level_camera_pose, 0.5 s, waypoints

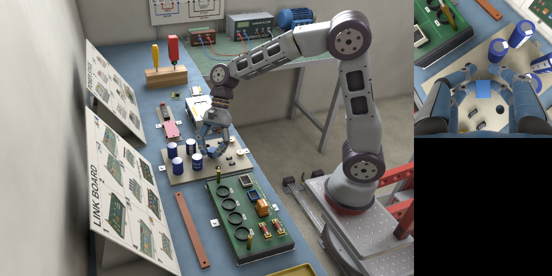R 14 681 791, -18 82 -54, -95 0 32, 18, tips 18 -18 147, 18 17 147, -18 20 147, -18 -20 147. Base. Camera 715, 0 62 79, 100 0 0
R503670448482582446405500532018t500500500i500500500m500500500r500500500 B500500500

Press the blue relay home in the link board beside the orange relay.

R503672448482582446405500532018i500499499m500488496r500513496
